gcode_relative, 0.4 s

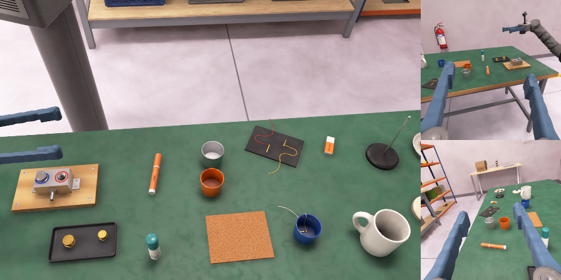R 362 -510 1100, 86 51 -6, 51 -86 -3, 80. L 396 116 1097, 14 -99 -7, -97 -13 -19, 124. Camera 760 -855 1657, -15 60 -79, 96 28 3

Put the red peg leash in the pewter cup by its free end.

T1 G91 G1 X75.6 Y70.7 Z-3.8 A-2.0 B1.8 C9.6 S20.0
